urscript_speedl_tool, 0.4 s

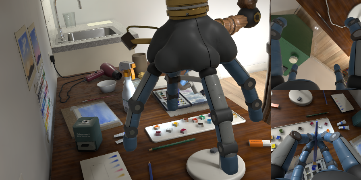R 117 391 1088, -19 63 -76, -74 42 53, 8, tips 0 -14 177, 14 2 177, 2 14 177, -14 -2 176. L 69 237 448, 0 100 0, -23 0 97, 195, tips 0 110 179, 110 0 179, 0 -110 179, -110 0 179. Base. Camera 526, -4 34 94, 99 12 0

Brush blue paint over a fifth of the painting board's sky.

speedl(in_tool([0.098, 0.053, -0.136, 0.04, -0.04, 0.01]), a=5) # right
rq_move(255) # right
set_thumb([0.000, 0.000, 0.000]) # right
set_index([0.000, 0.000, 0.000]) # right
set_middle([0.000, 0.000, 0.000]) # right
set_ring([0.000, 0.000, 0.000]) # right
speedl(in_tool([0.000, 0.000, 0.000, 0.00, 0.00, 0.00]), a=5) # left
rq_move(0) # left
set_thumb([0.000, 0.000, 0.000]) # left
set_index([0.000, 0.000, 0.000]) # left
set_middle([0.000, 0.000, 0.000]) # left
set_ring([0.000, 0.000, 0.000]) # left
set_base([0.000, 0.000, 0.000])
